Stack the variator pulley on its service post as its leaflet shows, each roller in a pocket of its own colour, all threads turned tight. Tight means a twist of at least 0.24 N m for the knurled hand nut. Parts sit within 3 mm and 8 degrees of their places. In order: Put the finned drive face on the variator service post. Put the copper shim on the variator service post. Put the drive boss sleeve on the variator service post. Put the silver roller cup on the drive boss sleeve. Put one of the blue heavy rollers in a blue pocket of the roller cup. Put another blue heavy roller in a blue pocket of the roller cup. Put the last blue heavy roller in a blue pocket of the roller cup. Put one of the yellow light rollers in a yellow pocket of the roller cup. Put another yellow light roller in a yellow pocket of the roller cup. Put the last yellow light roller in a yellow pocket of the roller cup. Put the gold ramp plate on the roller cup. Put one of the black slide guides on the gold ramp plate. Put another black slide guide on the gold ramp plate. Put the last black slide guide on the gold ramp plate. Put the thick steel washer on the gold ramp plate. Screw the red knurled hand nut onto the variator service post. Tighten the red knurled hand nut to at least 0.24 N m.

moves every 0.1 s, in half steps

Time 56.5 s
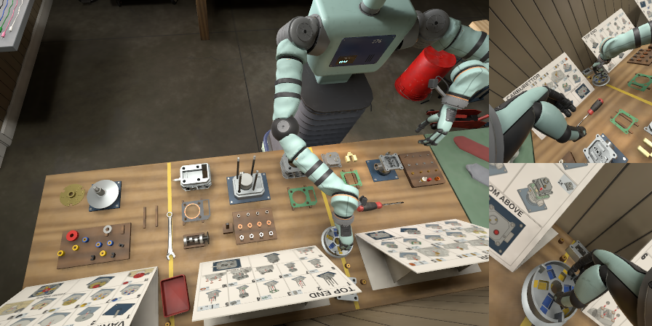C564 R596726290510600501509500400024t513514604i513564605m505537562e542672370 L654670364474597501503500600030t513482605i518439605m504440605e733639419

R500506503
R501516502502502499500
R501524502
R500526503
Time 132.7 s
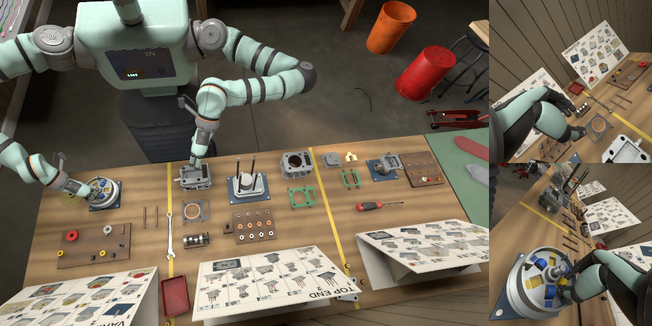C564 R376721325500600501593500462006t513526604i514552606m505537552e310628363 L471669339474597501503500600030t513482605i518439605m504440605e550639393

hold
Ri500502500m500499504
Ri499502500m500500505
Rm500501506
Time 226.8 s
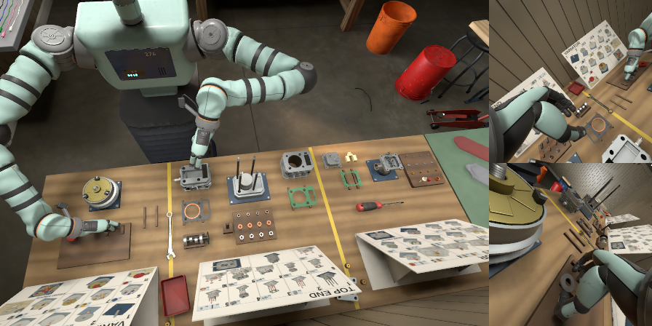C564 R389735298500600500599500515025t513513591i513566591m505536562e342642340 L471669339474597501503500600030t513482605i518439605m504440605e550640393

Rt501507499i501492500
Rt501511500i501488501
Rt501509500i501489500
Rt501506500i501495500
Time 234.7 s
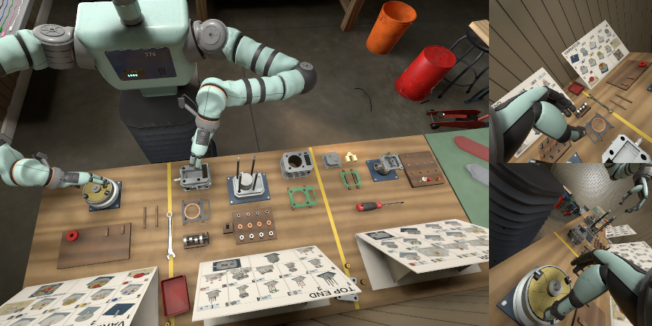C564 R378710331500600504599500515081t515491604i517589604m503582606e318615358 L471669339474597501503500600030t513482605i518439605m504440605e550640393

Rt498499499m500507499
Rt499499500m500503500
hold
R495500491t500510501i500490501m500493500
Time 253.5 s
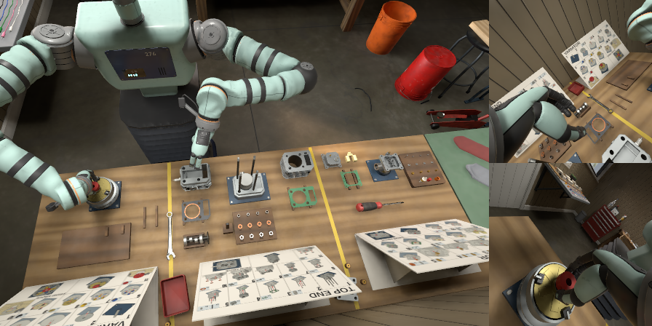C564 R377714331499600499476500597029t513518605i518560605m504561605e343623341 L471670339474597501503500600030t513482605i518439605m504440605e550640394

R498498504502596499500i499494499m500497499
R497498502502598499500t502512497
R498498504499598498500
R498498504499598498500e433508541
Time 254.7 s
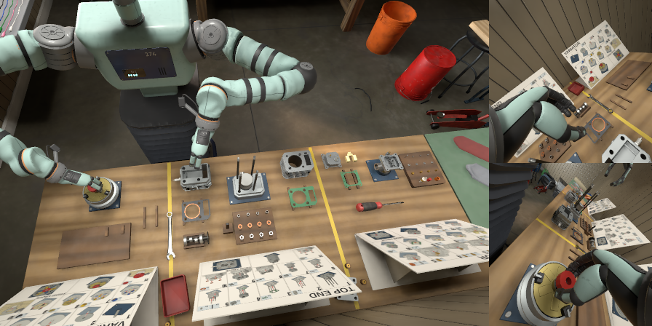C564 R377714331500600501597500477029t514519604i518561605m503561605e311620364 L471669339474597501503500600030t513482605i518439605m504440605e550640393

R501498502500518500500t500510498i499492498m500496499
R501498502500518500500t500507499i499494499m500497499
R502498503500518500500t500509499
R502498503500516500500t501511498i499493499
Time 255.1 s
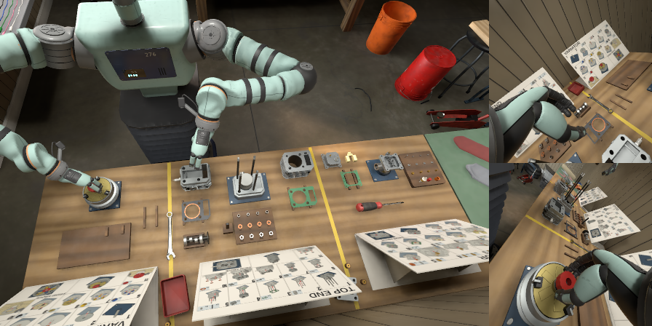C564 R378714331500600501593500464030t513518605i518560605m503560605e315614362 L471669339474597501503500600030t513482605i518439605m504440605e550640393

R501496502500516500500t501509498i499495499
R501496502497518500500i499495499e520484489
R500498500498518501500t501508498i499496499e503498498
R498498501501518502500t502510498i500495499
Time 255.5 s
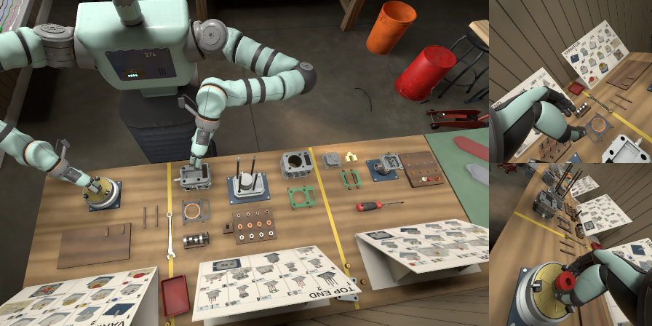C564 R378714331500600501587500451030t514518605i517560605m503560605e318610360 L471669339474597501503500600030t513482605i518439605m504440605e550640393

R501498502500540500500t501510498e500500497
R503498500499572498500t501511498i500494499e499510496
R502498499500592500500t500512498i499494499e489536496
R500498500500598500500t501514497i499493498m501497499e479562496
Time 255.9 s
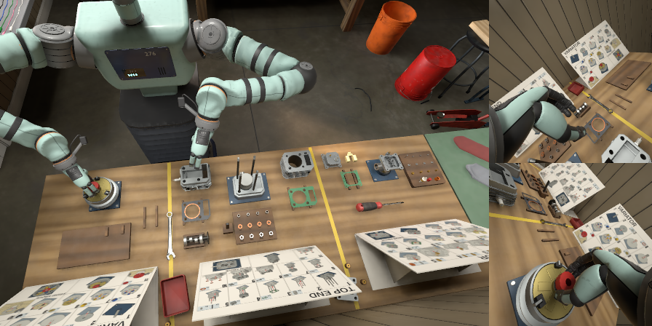C564 R378714331501600501547500412030t514517605i518559605m503560605e317614359 L471669339474597501503500600030t513482605i518439605m504440605e550640393

R498498501500598500500t501516496i499493498e494564482
R498498501500598500500m500497499
R500498500500598500500t501515497i499492498
R500498500498596501500i500491498m500496499e572522443
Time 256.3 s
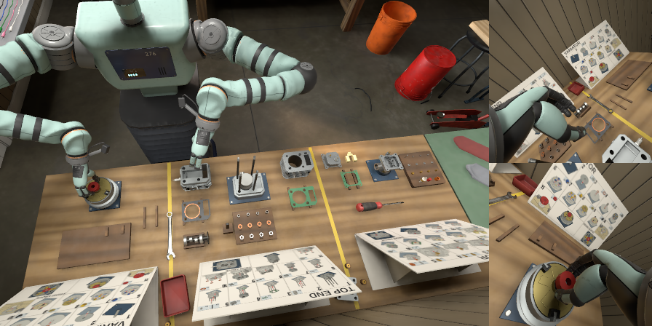C564 R378714331501600501474501403029t514518604i517560605m503560605e322624352 L471670339474597501503500600030t513482605i518439605m504440605e550640393

R500498500498572501500t500516496i500490498
R500498500498532501500
Rt501515497i499491498
hold
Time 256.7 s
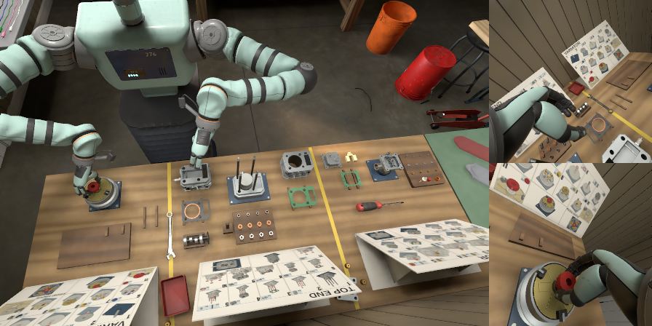C564 R378714331501600500453500412029t513518604i518560605m504560605e330625347 L471669339474597501503500600030t513482605i518439605m504440605e550640393

Rt502509498i499495499m500497499
R498498501500498500500t501505500i500498500m500499500
R498498501500494500500t499500500i501500500m500501500
R498498501500466500500t499500500i500501500
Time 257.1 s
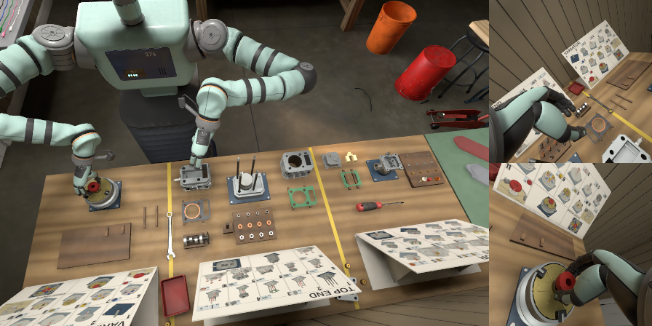C564 R378714331501600500458500409031t513517605i518561605m504561605e329625347 L471670339474597501503500600030t513482605i518439605m504440605e550640393

R498498501500424500500t500499500i500502500m500502500
R497498502500400500500t500499500i500502500m500503500
R497496505499392498500t499498500i500503500m500504500e432476566
R498496504499392498500t499495499i500504500m500504500
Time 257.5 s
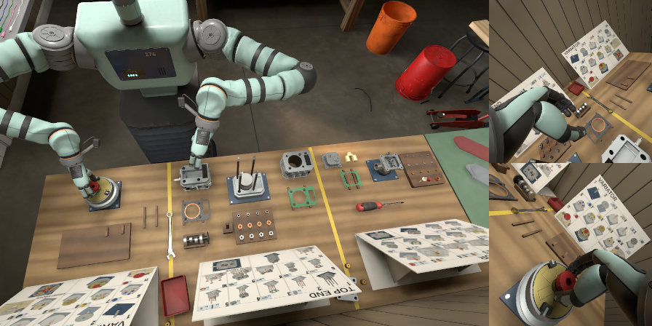C564 R378714331500600501531501405037t513515605i518563605m504564605e315623358 L471669339474597501503500600030t513482605i518439605m504440605e550640393

R500498503499392498500i500504500
R501498502500390497500t500498500
R501496502500390497500m500501500
R500494500500392497500
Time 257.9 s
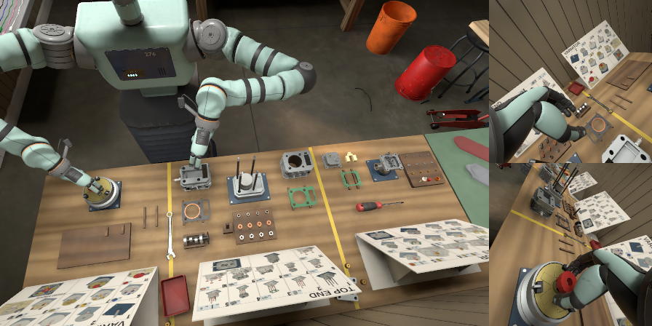C564 R378714331500600500591500459042t513511605i518566605m504567605e314615362 L471669339474597501503500600030t513482605i518439605m504440605e550640393

R500494500500394500500e567464452
R498494501500394500500e553494458
R495496504501392502500e536520464
R497498502501392502500e524544466
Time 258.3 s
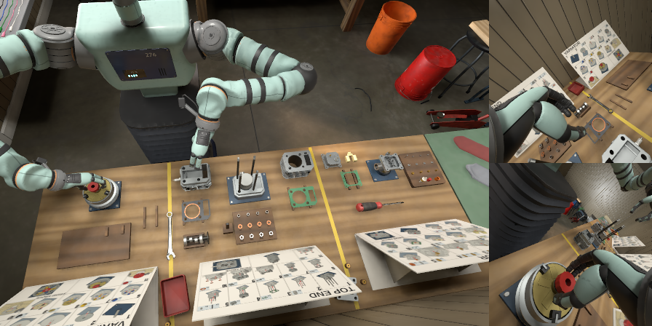C564 R378714331501600500592499538042t513512605i518567605m504567605e325612354 L471670339474597501503500600030t513482605i518439605m504440605e550640393

R497498502501392504500e524550466
R497498500500392503500
R497498500501392502500
R501496502501392502500e574508462
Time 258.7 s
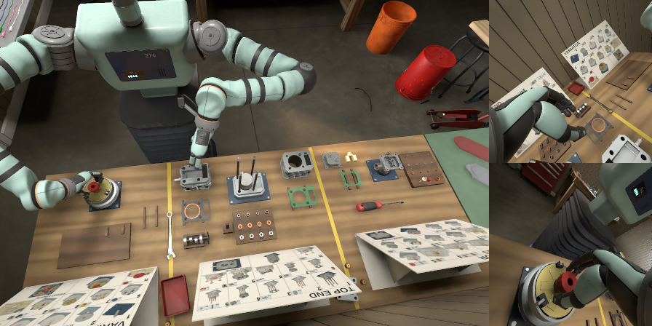C564 R377714331500600500535500594042t513512605i518567605m504567605e334619346 L471670339474597501503500600030t513482605i518439605m504440605e550640393

R504496502500394503500e566512468
R501498502498394501500
R498498501498392501500
R498496501500392503500
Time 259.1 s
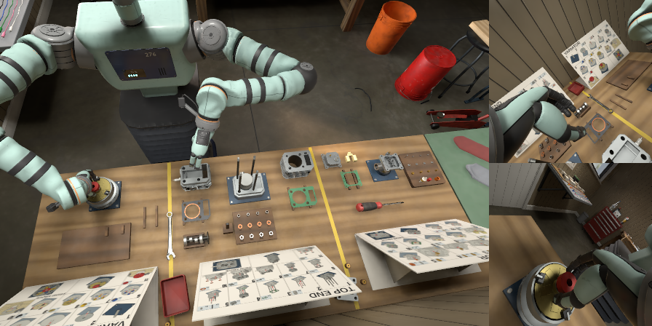C564 R377714331501600499455501589042t513512605i518567605m504567605e348618341 L471670339474597501503500600030t513482605i518439605m504440605e550640393

R501496502500392503500e552486492
R501496502498392501500
R501498502498392501500
R501498502498392501500e532476502
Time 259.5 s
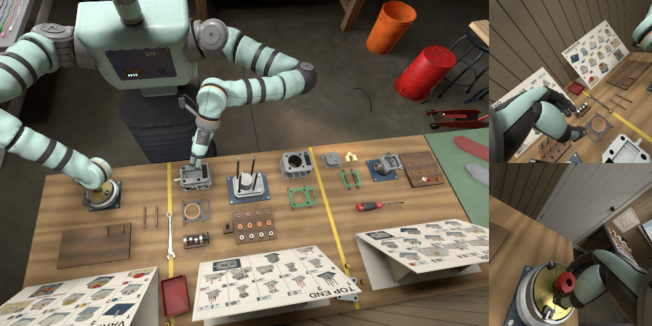C564 R377714331500600499404501528042t513512605i518567605m504567605e358613340 L471670339474597501503500600030t513482605i518439605m504440605e550640393

R501496502498392501500e511482504
R500496503498394501500e499482506
R500498503500394500500
R500498503500424500500
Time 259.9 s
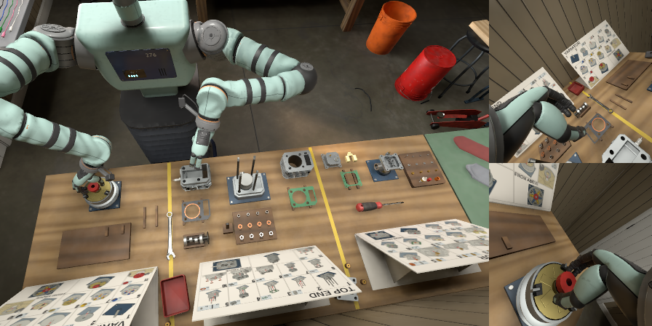C564 R378714330501600500410501457042t513512605i518567605m504567605e359609341 L471670339474597501503500600030t513482605i518439605m504440605e550640393

R500496503500468500500
hold
R498498501498500501500
hold
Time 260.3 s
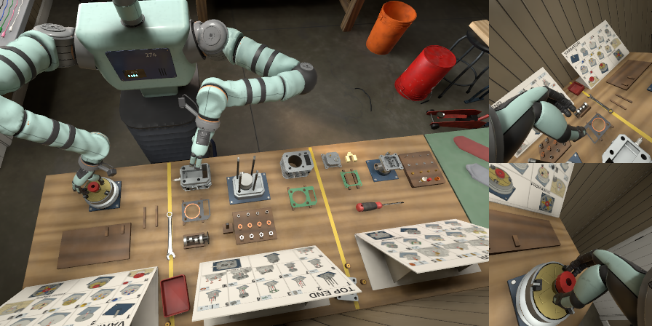C564 R378714331500600500417500444042t513512605i518567605m504567605e360607342 L471670339474597501503500600030t513482605i518439605m504440605e550640393

hold
Re507498499
Re522486503
Rt500503500i500497500m500498500e531484504
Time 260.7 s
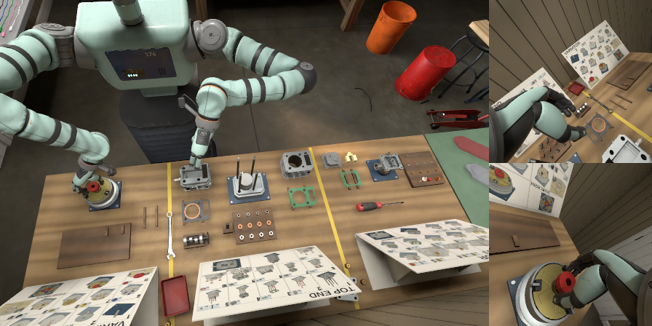C564 R377714331500600500417500444042t513512605i518567605m504567605e363606342 L471670339474597501503500600030t513482605i518439605m504440605e550640393

R501498502t500505500i500495500m500495500
R501494502t500505500
R500498503502504499500t500505500i500495500m500495500e488510497
R498498501502508499500t500501500i500499500m500501500e479512496
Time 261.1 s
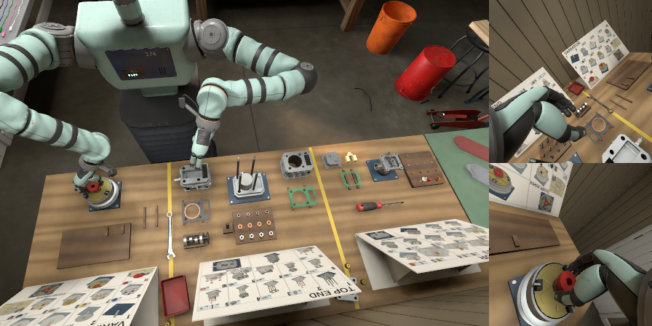C564 R378714331500600500416500445033t513517605i518562605m504562605e364605342 L471670339474596501503500600030t513482605i518439605m504440605e550640393

R497498502500516500500t500504499i500497500m500499500e489514496
R498498504500528500500t501510497i499494498m500497499
R498496501500556500500t501511497i499493498
R497496500500584500500t501507499i499495499m500498500
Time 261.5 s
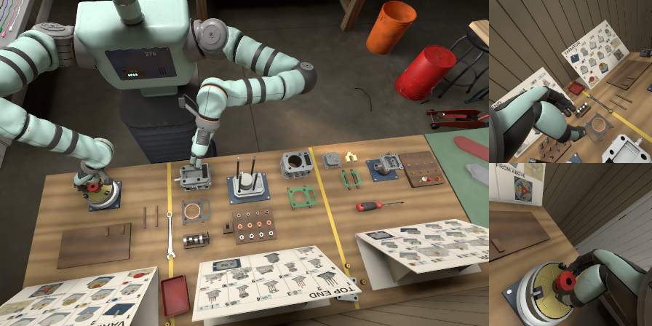C564 R378714331500600500403500477030t512519604i518561605m504562605e362608341 L471670339474597501503500600030t513482605i518439605m504440605e550640393

R497496502500596500500t501508498i500494499
R497498502500598500500t501510498i500493499m500497499
R497498502500596500500t502512498i500492499
R497496502500596500500t502513497i499491498m500496498
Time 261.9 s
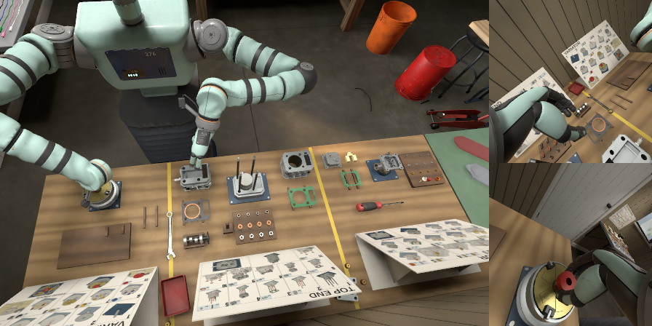C564 R378714331500600500414500550030t512519604i519560605m503561605e356615340 L471670339474597501503500600030t513482605i518439605m504440605e550640393

R497496502500596500500t502514497m500496499
R498498504499596498500t502516496i499489497m500494499
R498498504499596498500
R498496504500596500500
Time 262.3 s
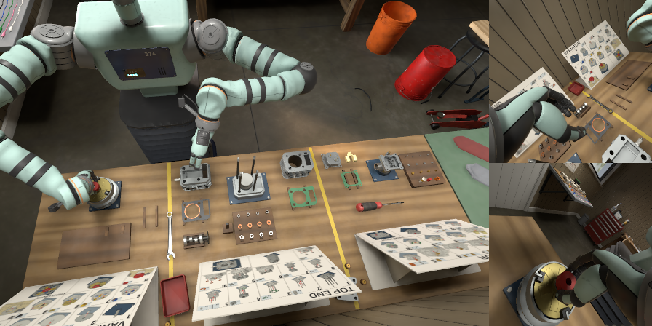C564 R377714331499600500471500596029t513519604i518560605m503560605e344622341 L471670339474597501503500600030t513482605i518439605m504440605e550640394

R498496504500596500500t501514497i499491498m500496499
R498498504499598498500t502516497i499491498
R498496504499596498500t502516496i499490498
R500496503499596498500e437504537
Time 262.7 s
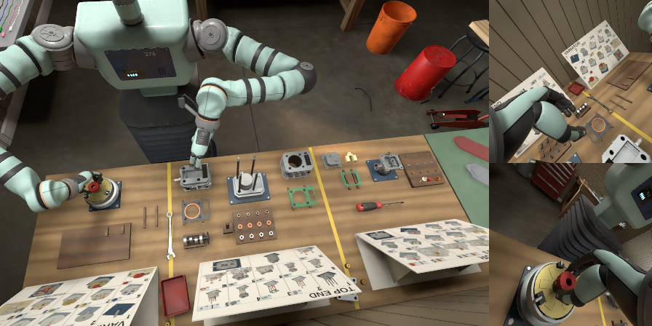C564 R377714331499600500545500590029t512519604i518560605m503561605e329627347 L471670339474597501503500600030t513482605i518439605m504440605e550640394

R500498503499596498500t502515497i499491498
R501496504499596498500
R501496504499598498500t502513497i499491498
R500498503499596498500
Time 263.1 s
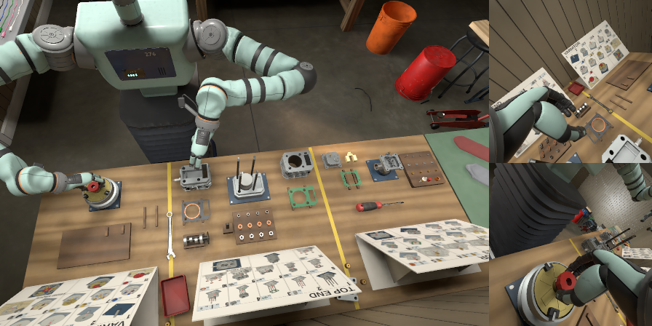C564 R377714331499600501594501534029t512519604i518560605m503561605e315626357 L471669339474597501503500600030t513482605i518439605m504440605e550640393

R501498502499596498500t502512498i499492499
R502496503499592498500t502511498i499492498
R502496503499562498500i499491498
R502498503497532500500m501496499
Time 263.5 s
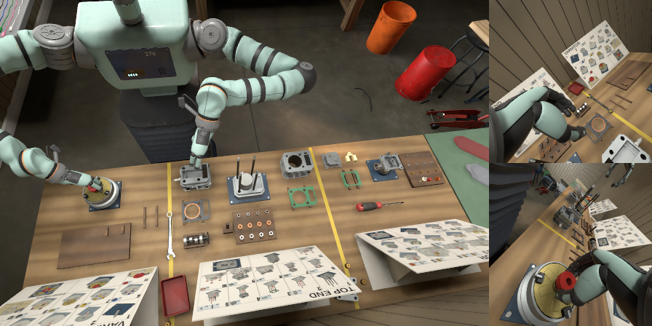C564 R378714331500600501598500478029t513519605i518560605m503561605e311620363 L471669339474597501503500600030t513482605i518439605m504440605e550640393

R501498502497520500500t501509498i500493499m501497499
R501496502500518500500t501507498i500495499
R502496503500518500500m500498499
R502498503500518500500
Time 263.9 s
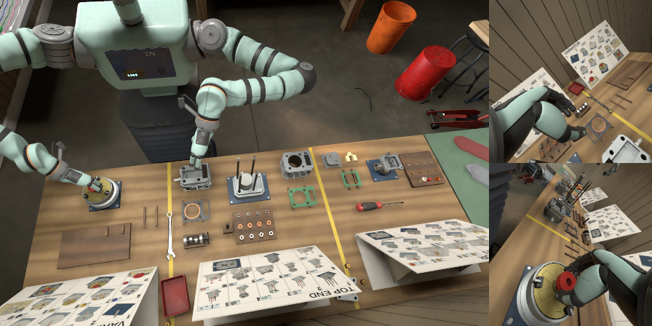C564 R378714331500600501593500464030t512518604i518560605m504561605e315614361 L471670339474597501503500600030t513482605i518439605m504440605e550640393

R501496502499518498500t502510498i499494498m500497499
R501494502499520498500t502513497i499492498m500496499e515488493
R501496502498520501500t502516497i499491498e500498500
R500496503500520503500t502517496i499490498m500495499
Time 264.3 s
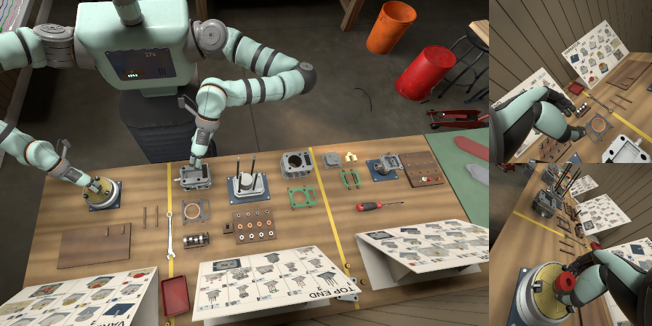C564 R378714331500600500587500450029t512518604i518560605m503560605e319611360 L471669339474597501503500600030t513482605i518439605m504440605e550640393

R501496502500546500500e499502498
R503496500499578498500t502512498i499492498m500496499e488524501
R503496500500594500500e482546499
R500498500501598502500t502514497e479564493
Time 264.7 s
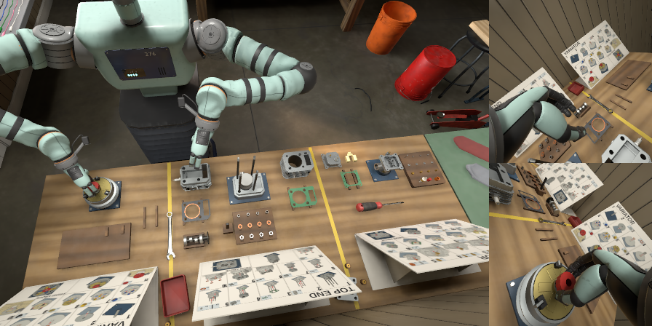C564 R378714331500600500544500410029t512517605i517559605m503560605e317615359 L471669339474597501503500600030t513482605i518439605m504440605e550640393

R498498501500598500500t502516496
R500498503499598498500t501515497
R501498502499598498500t500514497i500491498e562524443
R500498500500596500500
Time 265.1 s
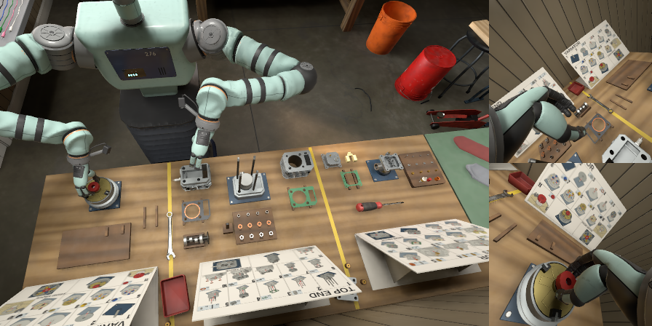C564 R378714331501600501480501402029t513519604i518560605m503560605e323625351 L471670339474597501503500600030t513482605i518439605m504440605e550640393

R500496500498564501500
R501496502498524501500e520510487
Rt502512498i499492499
Rt502509498i499494499m501497499
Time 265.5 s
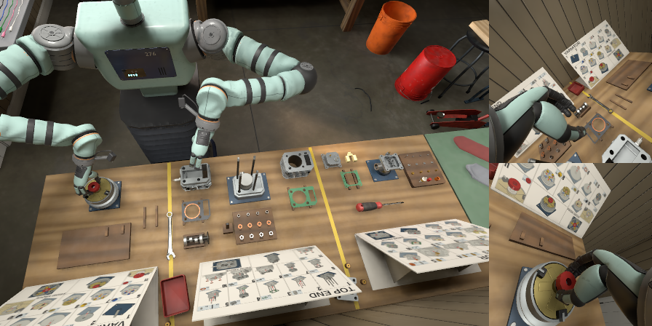C564 R378714331500600500454500411029t512518604i518560605m503561605e329626347 L471670339474597501503500600030t513482605i518439605m504440605e550640393

Rt502508498i499495499
R498498501500498500500t500503500i500498500m500499500
R500498503500492500500t499500500i500500499m499500500
R500498503500458500500t499499500i500501500m499501500
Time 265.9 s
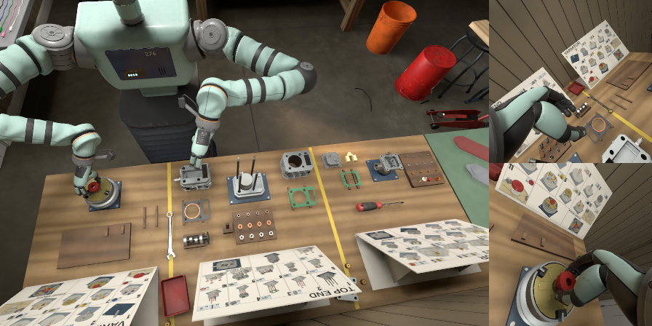C564 R378714331500600500461500408031t512517605i518561605m503561605e328626347 L471670339474597501503500600030t513482605i518439605m504440605e550640393

R500498503500418500500t499499500i500502500m500502500e435494546
R497496502499398498500t500498500i500502500m500503500
R497496502499392498500t500496500i500504500m500505500e432474566
R498496504499392498500t500495500i500504500m500504500
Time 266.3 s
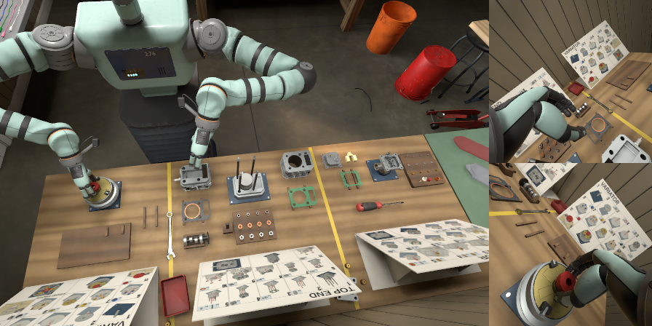C564 R378714331499600500535501406038t512514605i518564605m503565605e314623359 L471669339474597501503500600030t513482605i518439605m504440605e550640393

R500498503502392499500t500497500
R501498502502392499500m501501500
R501496502500392497500
R500494500499392498500
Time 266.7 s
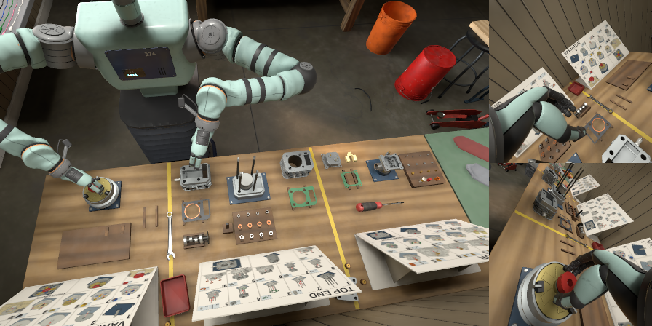C564 R378714331500600500592500462042t512512605i518566605m504567605e315614361 L471669339474597501503500600030t513482605i518439605m504440605e550640393

R499494498499392498500e567468452
R498494501502392499500e546502461
R495498504502392503500e531526465
R494498502501394504500e527540466
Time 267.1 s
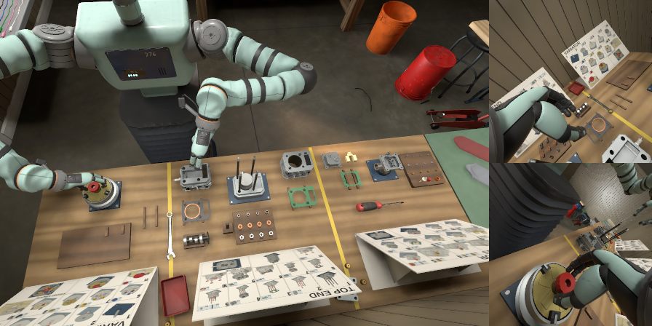C564 R378714331500600500591500542042t512512605i518566605m504567605e325613353 L471669339474597501503500600030t513482605i518439605m504440605e550640393

R496498501500394503500e522550467
R497498500501392502500e537544463 Le500502500
R500496500501392502500
R501498502500394503500
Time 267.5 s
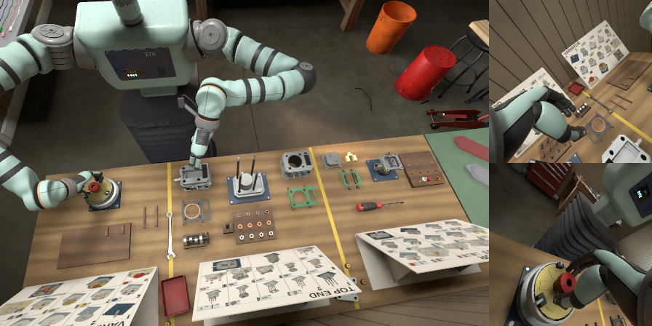C564 R377714331500600500530500595042t512512605i518566605m504567605e333620346 L471670339474597501503500600030t513482605i518439605m504440605e550640393

R503498500498394501500
R501498502500394503500e571496474
R500496500500392503500
R500496500498392501500
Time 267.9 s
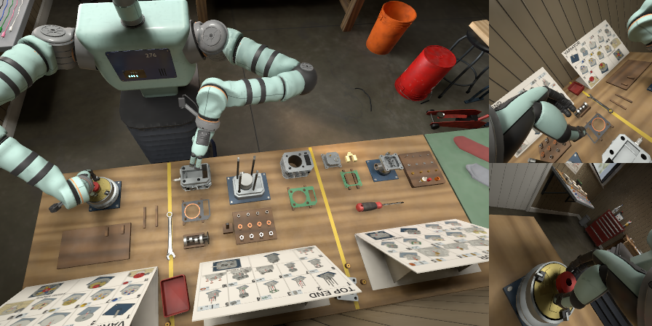C564 R377714331500600500461500592042t512512605i518566605m504567605e348618340 L471670339474597501503500600030t513482605i518439605m504440605e550640393

R500496500498392501500e559480494
R501496502500392503500e543482497
R501496502498392501500
R501498502500392500500e525478503
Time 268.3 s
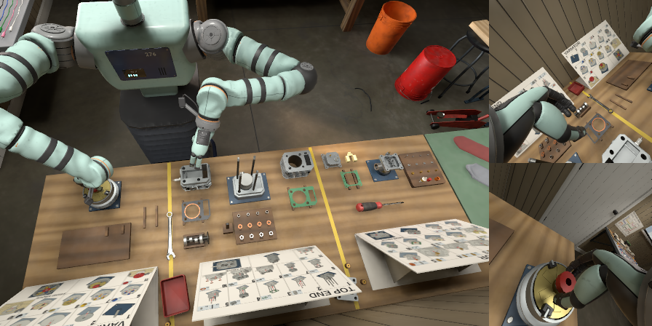C564 R377714331500600500406501533042t512512605i518566605m504567605e358613340 L471670339474597501503500600030t513482605i518439605m504440605e550640393

R500498503500394500500e514482504
R498498501498394501500e501488504
R501496502498396501500
R501498504500432500500
